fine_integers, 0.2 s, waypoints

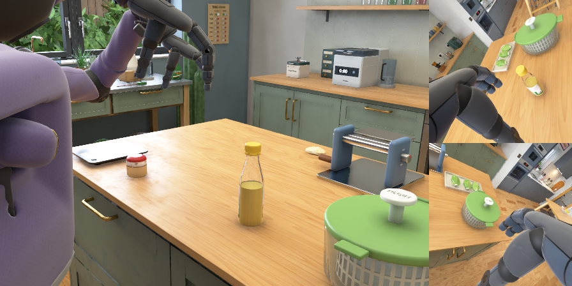R 408 69 396, 0 0 -100, 100 0 0, 83, tips 17 -11 104, 26 92 107, 7 92 107. L 368 439 319, 0 0 -100, -100 0 0, 83, tips 17 11 104, 26 -92 107, 7 -92 107. Camera 529 -578 480, -9 95 -29, 100 9 1
40811,6941,39641,-22203,-22220,21,8260,1666,-1081,10422,2632,9174,10657,718,9174,10657,36774,43919,31879,22210,-22198,-2,8260,1675,1077,10425,2632,-9176,10656,718,-9176,10656

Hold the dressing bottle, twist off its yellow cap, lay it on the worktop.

40802,6899,39618,-22203,-22220,21,8260,1666,-981,10422,2632,9074,10657,718,9074,10657,36781,43863,31927,22210,-22198,-2,8260,1675,977,10425,2632,-9076,10656,718,-9076,10656
